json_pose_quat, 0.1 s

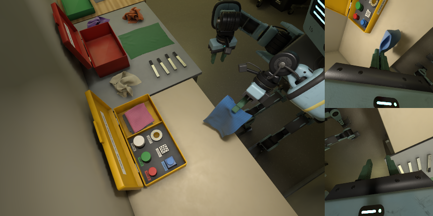R 418 -317 1002, -1 1 -100, 97 -26 -1, 40. L 562 -34 1074, 51 2 -86, -81 -33 -49, 2. Base. Camera 928 125 1651, -19 -45 -87, -88 46 -5
{"right": {"position": [0.418, -0.317, 1.002], "rotation": [0.007, -0.793, -0.609, 0.000], "gripper": 0.040}, "left": {"position": [0.562, -0.034, 1.074], "rotation": [0.162, -0.787, 0.556, -0.213], "gripper": 0.002}, "base": [0.000, 0.000, 0.000]}

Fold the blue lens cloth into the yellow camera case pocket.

{"left": {"position": [0.563, -0.034, 1.078], "rotation": [0.145, -0.828, 0.496, -0.217], "gripper": 0.000}}
